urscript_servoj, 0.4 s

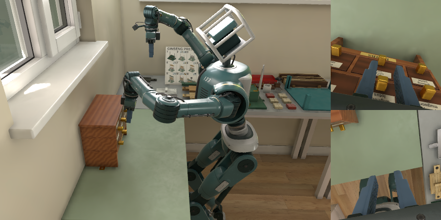R joints 138 31 -99 85 -50 108 -122, 399 -139 430, 1 0 -100, 0 -100 0, 27. L joints 103 36 -94 99 95 -88 -117, 487 135 193, 13 0 -99, 0 100 -1, 27. Torso joints 351. Base. Camera 291 1267 851, 2 -88 -47, -100 -3 1
servoj([2.4118, 0.5345, -1.7290, 1.4903, -0.8668, 1.8924, -2.1275]) # right
rq_move(191) # right
servoj([1.8044, 0.6223, -1.6421, 1.7250, 1.6556, -1.5440, -2.0397]) # left
rq_move(192) # left
set_torso([0.351])
set_base([0.000, 0.000, 0.0000])

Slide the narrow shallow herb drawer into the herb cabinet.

servoj([1.8686, 0.6605, -1.5775, 1.8274, 1.7877, -1.6537, -1.9615]) # left
rq_move(140) # left
